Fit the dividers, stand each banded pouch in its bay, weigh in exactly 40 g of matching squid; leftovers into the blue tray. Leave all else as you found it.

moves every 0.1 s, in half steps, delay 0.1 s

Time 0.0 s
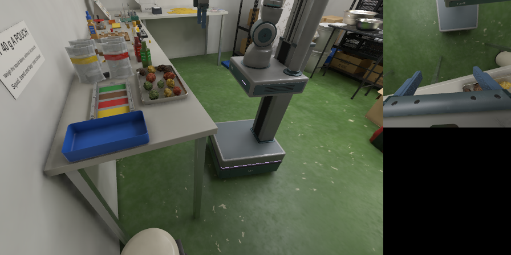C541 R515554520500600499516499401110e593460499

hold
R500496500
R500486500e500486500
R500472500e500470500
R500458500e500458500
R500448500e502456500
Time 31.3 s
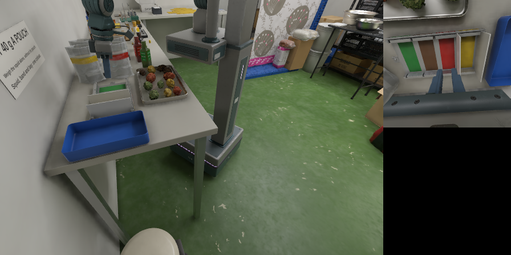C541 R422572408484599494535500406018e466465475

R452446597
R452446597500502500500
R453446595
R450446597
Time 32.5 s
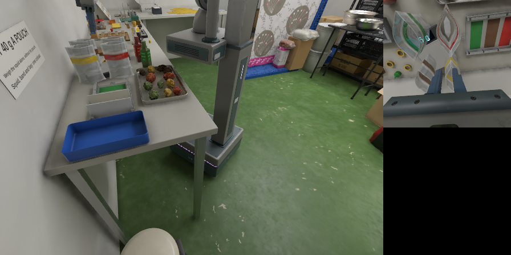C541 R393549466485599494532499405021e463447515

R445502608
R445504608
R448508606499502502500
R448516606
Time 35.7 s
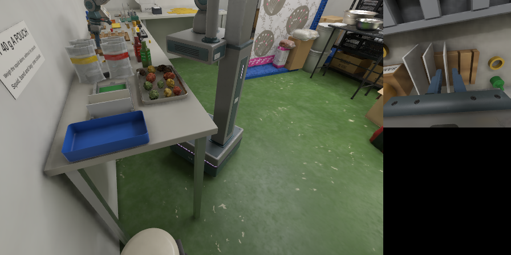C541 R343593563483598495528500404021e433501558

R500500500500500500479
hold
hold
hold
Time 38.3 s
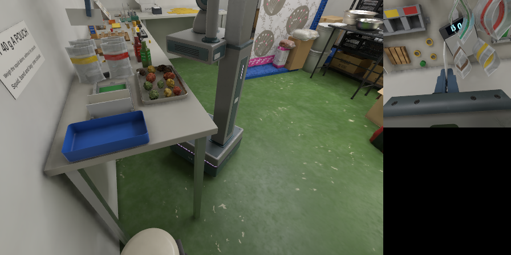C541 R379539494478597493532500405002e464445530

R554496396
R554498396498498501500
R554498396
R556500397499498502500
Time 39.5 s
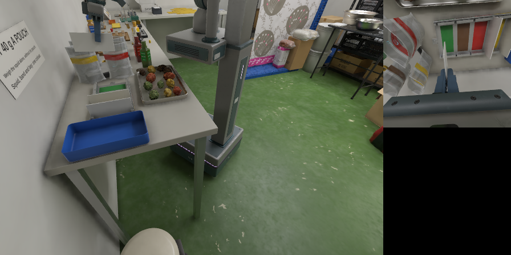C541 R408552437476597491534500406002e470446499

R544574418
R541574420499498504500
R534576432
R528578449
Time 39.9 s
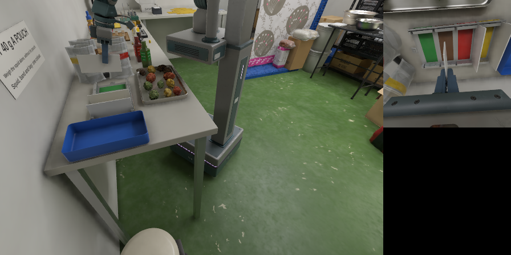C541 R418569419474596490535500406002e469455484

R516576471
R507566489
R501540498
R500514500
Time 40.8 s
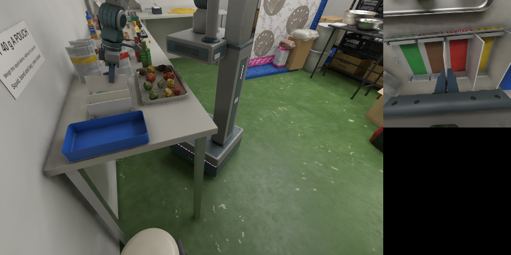C541 R421584414474596490535500406002e468465472

R512534503
R514526504
R507520504501500496500
R501518502504500491500
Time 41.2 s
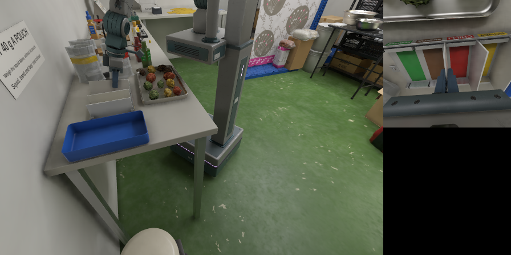C541 R423590414474596490535500406002e469468470

R498520501506500483500
R496518501507500481500
R496510501504500486500
R498502501502500494500
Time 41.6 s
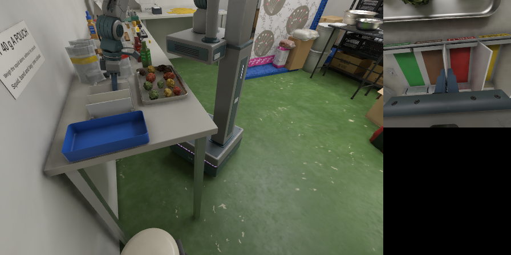C541 R422593414484598493535499406002e462473472

hold
hold
R499500502502500499516
hold
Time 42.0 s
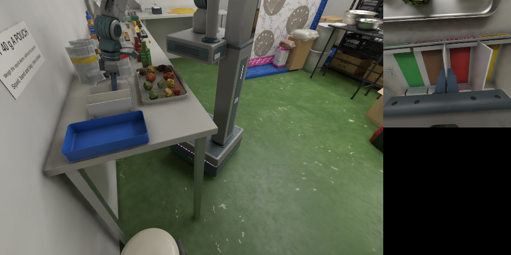C541 R422594414485599493535499406005e460474473

hold
R502500499
R502494501e497498505
R502468501e502482515
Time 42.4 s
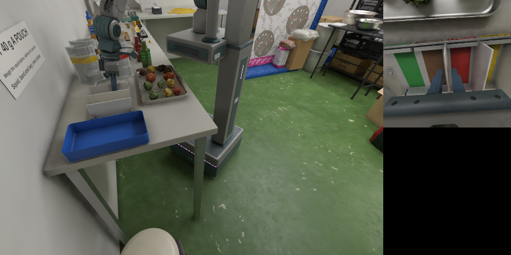C541 R422594414485599494535500406018e460474473

R499436504e508462525
R492410516e513446538
R483402533e511440552
R471410557e506442564
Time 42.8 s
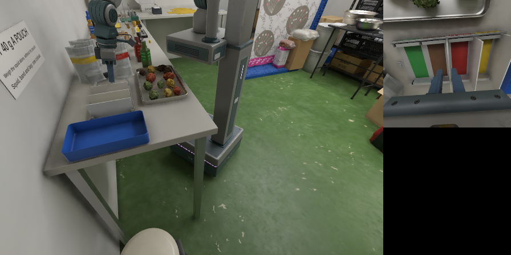C541 R421580416485599494535500406018e461468477

R462422575500502500503e503446569
R458430584e502450571
R458430584e504456571
R458430584
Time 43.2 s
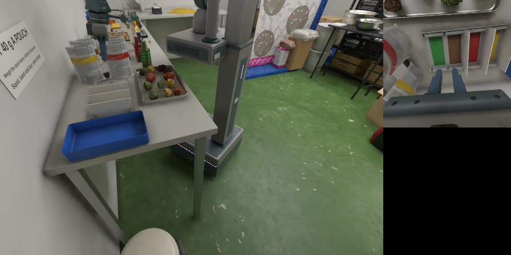C541 R413564430485599494534500406021e463456491

R458434584
R454442589
R451454593500502500500
R449472600
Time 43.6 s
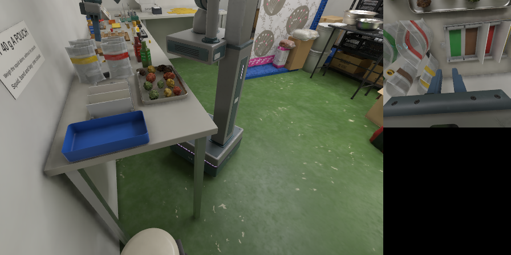C541 R404552448485599494534500406021e464449505

R449486602
R446496604502502501500
R446500604
R448502604
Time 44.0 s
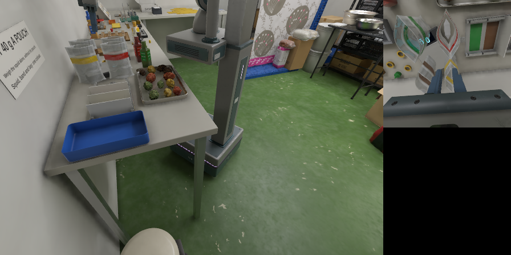C541 R393549468484599494533500406021e464446516

R448500604500502500500
R448500604
R446502604
R446510604
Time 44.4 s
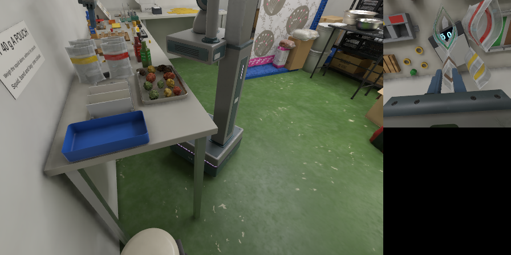C541 R383549489485599494532500405021e461448526

R449518602500502500500
R449526600
R449532600
R449534600501502502500
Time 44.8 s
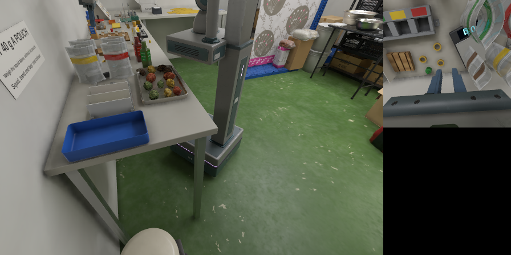C541 R372553510485599494531499405021e456453536

R450536599
R450536597499502502500
R450536599500502500500
R452536599
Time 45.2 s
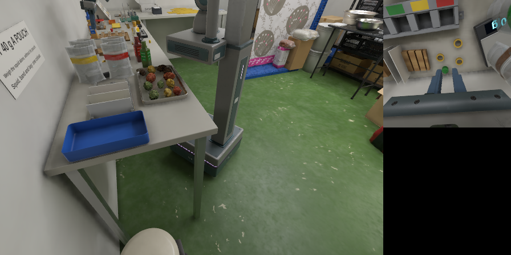C541 R361560530484599495530500405021e449461545

R452536599
R452536599
R450536599500502500500
R452536599
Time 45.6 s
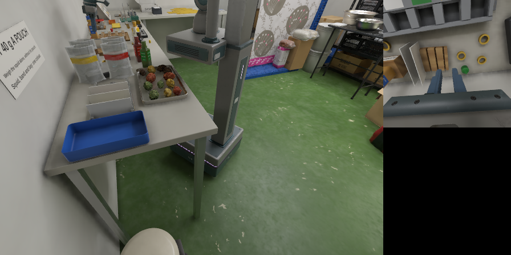C541 R351568550484599495530500405021e442474554

R453536595499502502500
R460532585
R469526564
R482514537502502501500
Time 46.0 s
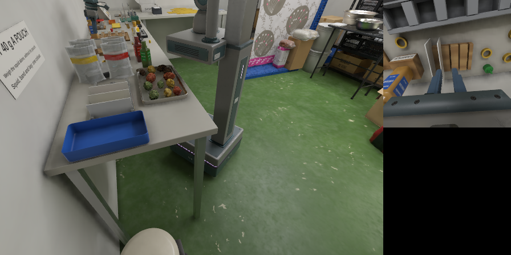C541 R342575568484599494529499404021e436492560

hold
hold
hold
hold
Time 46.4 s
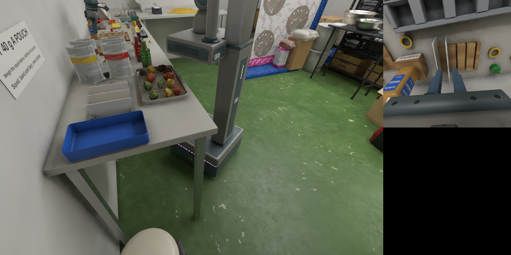C541 R340576571484599495528500404021e435498561

hold
R499522498
R499546496500498500500
R499562496
R498560499
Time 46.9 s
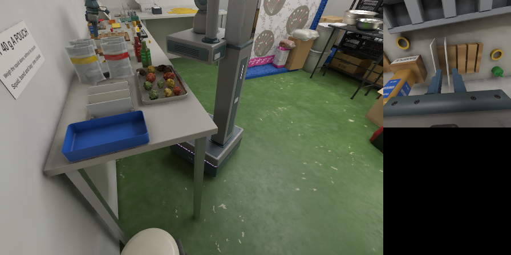C541 R340582570484599495529500404021e434500561

R500556500
R500550500
R500530500
hold
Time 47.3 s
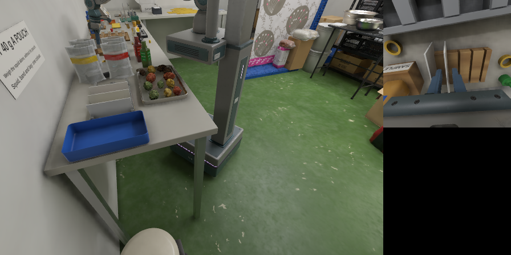C541 R340593570484599495529500404021e433507560

hold
R500498500500500500479
hold
hold
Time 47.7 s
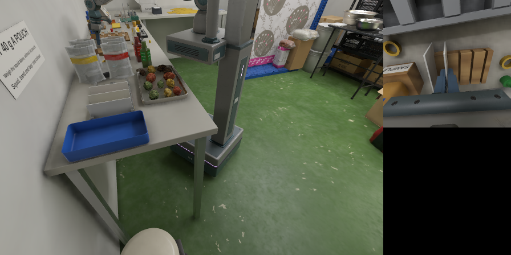C541 R340593571484599495529500404003e432508560

hold
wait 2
R502468501
R502434501
R503402497
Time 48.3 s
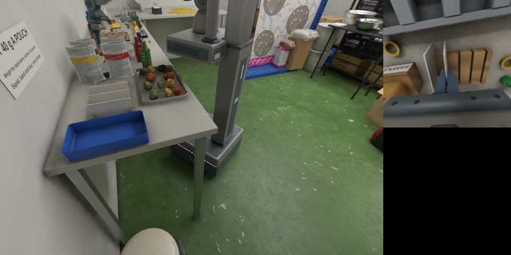C541 R340592570484599495529500404002e433507560

R510398486e519430505
R521410458499500502500e527406501
R539432430
R548448409499498502500
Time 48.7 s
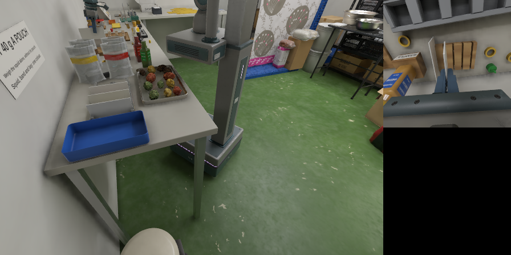C541 R342572567483598495529500404002e437492561

R550454403
R549456405498498501500
R549456405
R549454405498498501500
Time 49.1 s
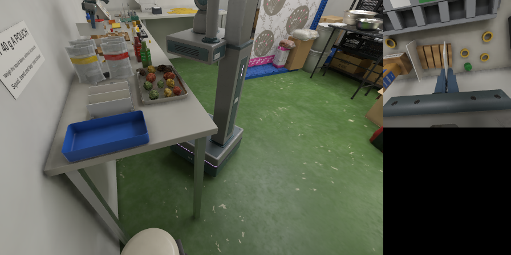C541 R352562548482598495530500405002e444472555

R550454403
R550454403499498502500
R549454405499498502500
R549454405
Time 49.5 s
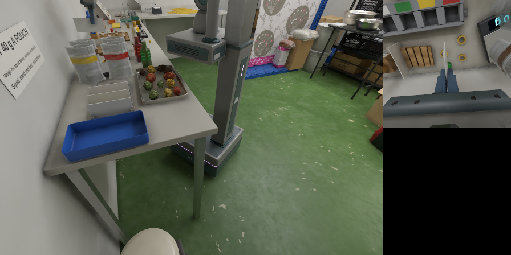C541 R362553529480598494531500405002e452458547

R549454405498498501500
R549456405
R549456405499498502500
R550460403
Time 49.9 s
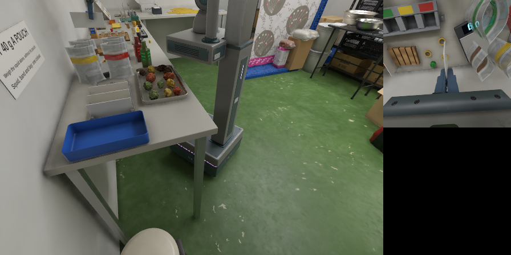C541 R373544510479597493532500405002e460448538

R550468401499498502500
R553482400
R553492398498498501500
R554498396
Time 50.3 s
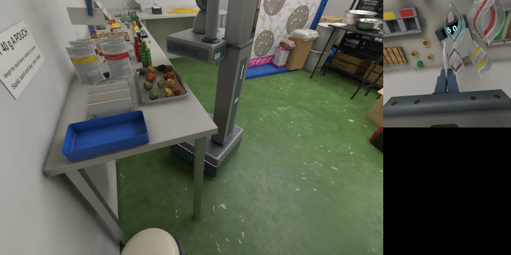C541 R382538493478597493533500405002e467442529

R553498398499498502500
R555498399499498504500
R555500399
R553508398
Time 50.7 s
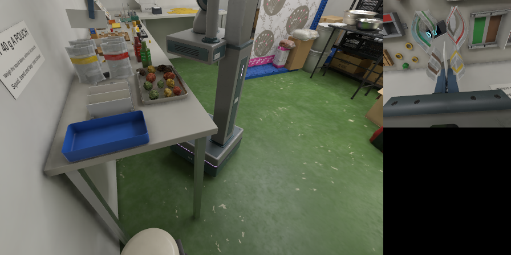C541 R394538469476597492534500406002e471440520

R550522401498498501500
R546546411
R543568422e482524450
R536584431499500502500e475532444
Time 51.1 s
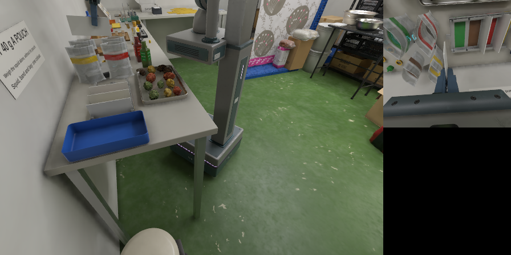C541 R404542450475596490535500406002e472442510

R533590436
R532594442499498502500
R528598447
R521596460
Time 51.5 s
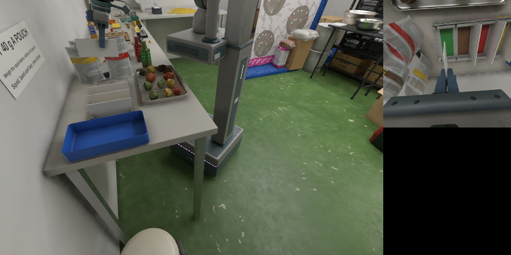C541 R412560436475596490535500406002e468449497

R516592471499500502500
R508580486
R503568495
R500540500
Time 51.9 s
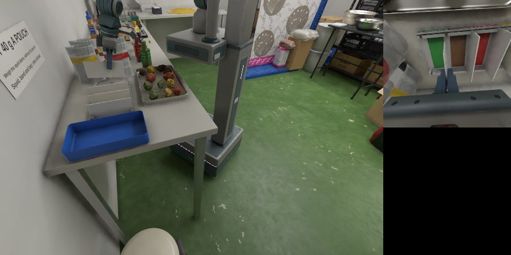C541 R415579430474596490535500406002e464458485

hold
hold
hold
R504516499
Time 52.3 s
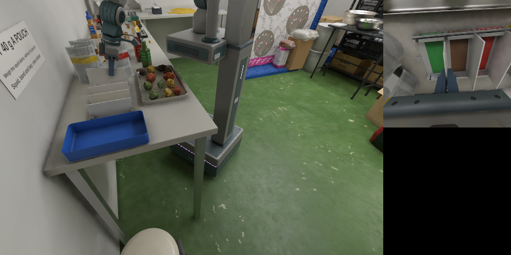C541 R415584430474596490535500406002e463461482

R509530498
R513534499
R514524504
R509520504501500496500
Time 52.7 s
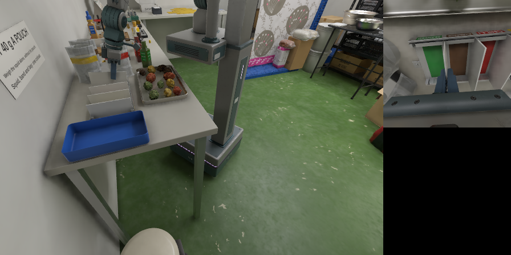C541 R416588430474596490535500406002e463463480

R501518502503500490500
R498520501507500481500
R496518501507500479500
hold
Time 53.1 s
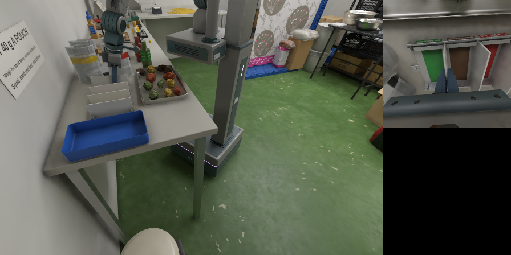C541 R416592430477597491535500406002e459467481

R500504500
R500500500500500500500
hold
hold
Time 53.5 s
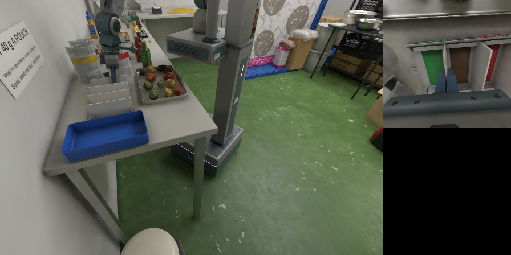C541 R416593429485599494535500406002e455470483

R500500500500500500516
hold
hold
hold
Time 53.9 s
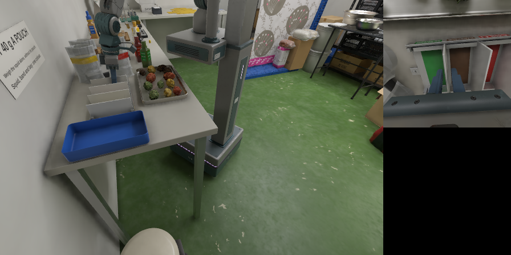C541 R416594429485599494535500406018e455470483

R499494502
R499466502
R499430502
R495402511
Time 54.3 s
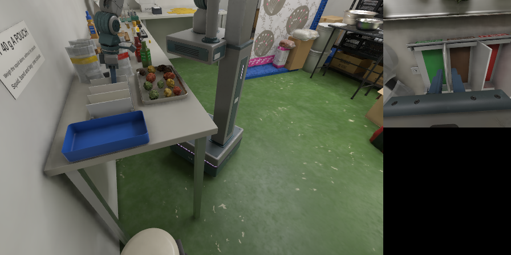C541 R416591429485599494535500406018e455469484

R489392526
R478392544499500502500e520442567
R471396555499502502503
R467400562
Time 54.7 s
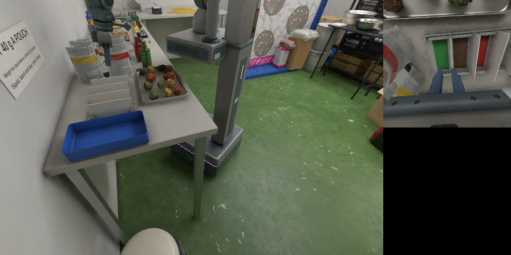C541 R414571434484599494535500406018e460457494

R466404566
R462424577499500502500
R454448591499500504500
R447474600499502504500
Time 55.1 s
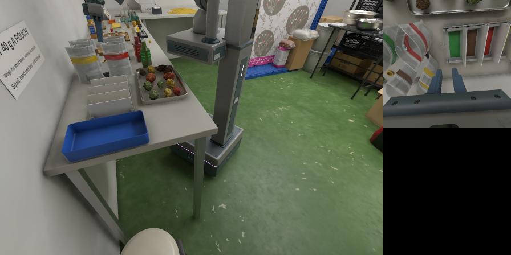C541 R406552447483598493534500406021e465447508

R444490605499502504500
R443500609
R443500609499502504500
R441500607
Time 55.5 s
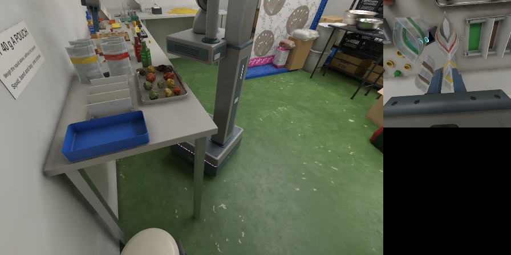C541 R395548468480598493534500406021e465445520

R443500607499502504500
R443502609499502504500
R445502610499502504500
R446512606499500504500
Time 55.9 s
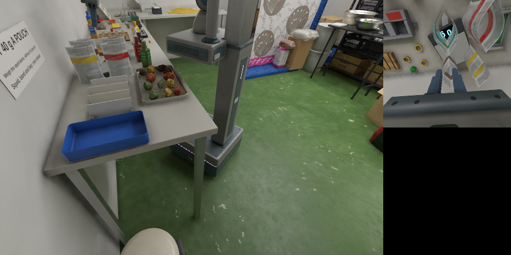C541 R384549490478597492532499405021e463446530

R446522604499500504500
R444530603499502504500e471532557
R446534604501502504500e470538558
R446536604501502504500e471542557
